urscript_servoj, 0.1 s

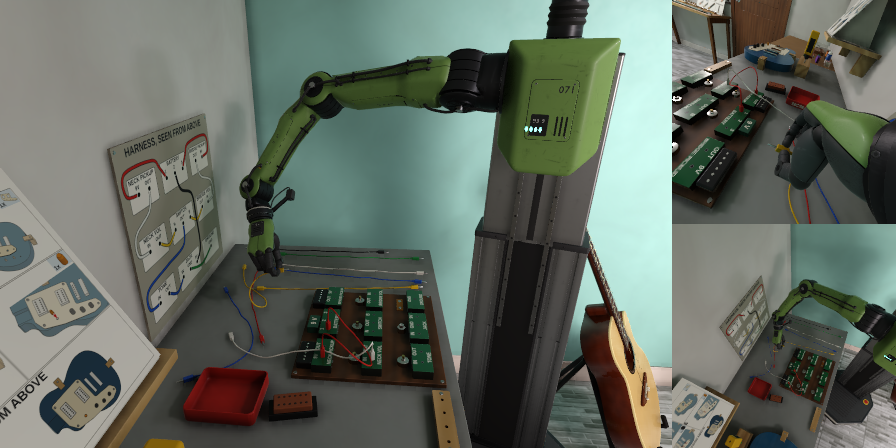R joints -58 85 69 47 80, 266 -535 902, -8 29 -95, 95 32 2, 0, tips 17 35 106, 19 55 108, 7 45 62, -10 43 56. Torso joints 799. Base. Camera 1025 8 1412, -82 -42 -38, -45 90 -2
servoj([-1.0160, 1.4913, 1.1996, 0.8129, 1.3908])
rq_move(255)
set_thumb([0.017, 0.035, 0.106])
set_index([0.019, 0.055, 0.108])
set_middle([0.007, 0.045, 0.062])
set_ring([-0.010, 0.043, 0.056])
set_torso([0.799])
set_base([0.000, 0.000, 0.0000])

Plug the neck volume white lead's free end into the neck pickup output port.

servoj([-1.0159, 1.4921, 1.1986, 0.8140, 1.3914])
rq_move(253)
set_thumb([0.018, 0.041, 0.103])
set_index([0.020, 0.049, 0.105])
set_ring([-0.010, 0.042, 0.056])
set_torso([0.796])
set_base([0.000, 0.000, -0.0001])
